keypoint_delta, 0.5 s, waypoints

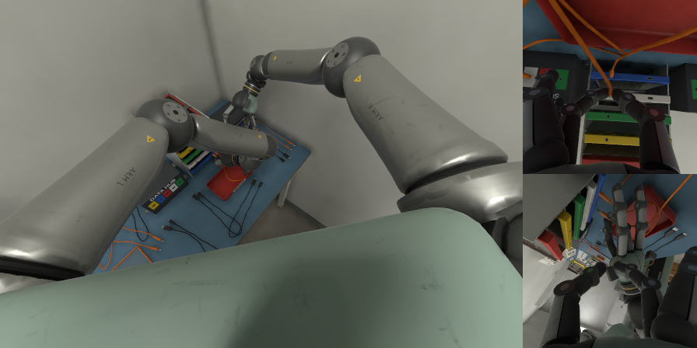R -109 543 483, -47 69 -55, 87 48 -14, 9, tips 0 -14 145, 23 102 130, 0 13 147, -23 102 129. L -175 663 453, -60 63 50, -63 1 -77, 2, tips 0 12 144, 23 -78 145, 0 -8 146, -23 -78 145. Base. Camera 755, 0 88 48, 100 0 0

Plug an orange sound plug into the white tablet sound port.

R500500501497499500504503499t500500499i500501499m500500499r500500500 L494500505503500503497500496t500484492i500500500m500521489r500500500 B500500500
